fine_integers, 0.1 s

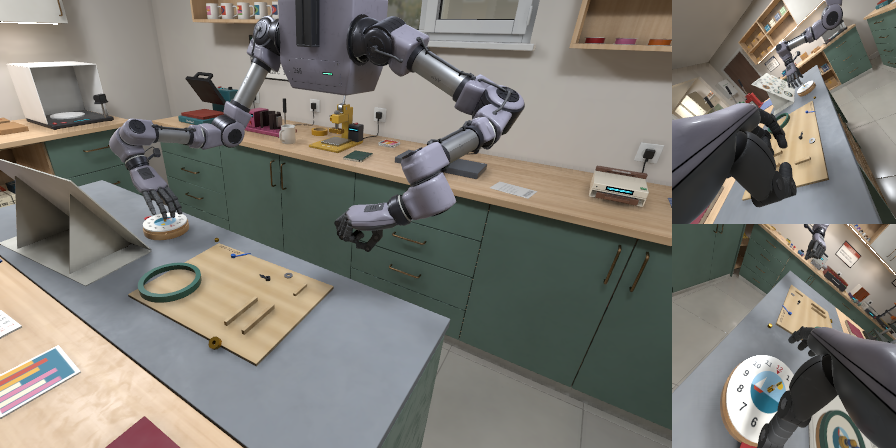R 497 -259 955, -2 1 -100, 0 100 1, 96, tips 15 -33 110, 28 126 110, 5 127 111, -18 127 107, -44 121 87. L 379 381 1023, 14 -31 -94, -40 85 -34, 10, tips 15 -29 108, 22 -64 109, 5 -44 74, -11 -40 66, -27 -38 59. Base. Camera 976 811 1453, -70 -55 -46, -63 78 2
49687,-25879,95535,62,-31253,-145,9600,1506,-3338,10999,2829,12612,11026,500,12702,11097,-1825,12659,10744,-4396,12071,8732,37946,38101,102272,-6538,29536,-5132,977,1517,-2901,10844,2241,-6376,10938,500,-4380,7377,-1130,-4009,6648,-2703,-3751,5909,0,0,0

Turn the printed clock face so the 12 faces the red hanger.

49630,-25858,94916,70,-31293,-98,9600,1516,-3379,10971,2809,12627,11013,500,12724,11077,-1875,12723,10775,-4396,12100,8777,37961,38084,102290,-6536,29540,-5132,986,1515,-2929,10848,2232,-6314,10929,500,-4380,7368,-1133,-3930,6600,-2701,-3752,5901,15,-17,-2
